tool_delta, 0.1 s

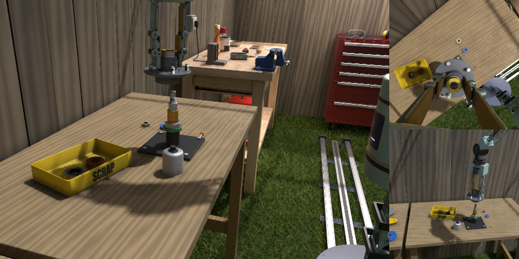R -74 180 1038, -2 100 0, 89 2 46, 55. Base. Camera 460, 1 36 93, 100 -3 0

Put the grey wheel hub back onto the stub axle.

R490512504498499500491 B500500500
